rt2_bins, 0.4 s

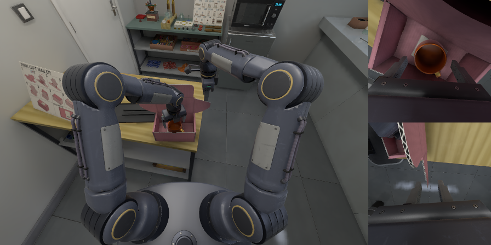R 559 -110 234, 0 -5 -100, 100 -1 0, 36. L 489 53 94, 9 4 -99, 39 -92 0, 100. Base. Head 0 54. Camera 47 0 718, 58 0 -81, 0 -100 0

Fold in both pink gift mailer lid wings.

0 128 128 128 128 128 128 171 124 150 186 130 131 102 36 128 128 128 128 128
